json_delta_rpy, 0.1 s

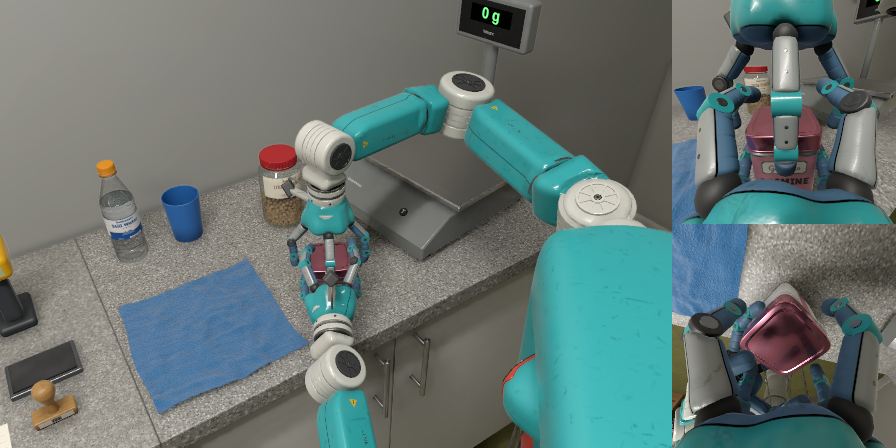R 442 -292 113, 0 1 -100, -96 -29 -1, 102, tips 0 -58 123, 58 0 123, 0 58 123, -58 0 123. L 439 -281 116, 27 -95 16, -71 -9 69, 96, tips 0 52 124, 41 0 123, 0 -58 123, -58 0 123. Camera 245 425 750, 20 -77 -60, -97 -23 -3

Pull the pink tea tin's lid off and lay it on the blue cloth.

{"right": {"grip": 0.80, "thumb": {"thumb_x": 0.0, "thumb_y": 2.0, "thumb_z": 0.3}, "index": {"index_x": -1.9, "index_y": 0.0, "index_z": 0.2}, "middle": {"middle_x": 0.0, "middle_y": -1.4, "middle_z": 0.1}, "ring": {"ring_x": 1.2, "ring_y": 0.0, "ring_z": 0.1}}, "left": {"grip": 0.64}}
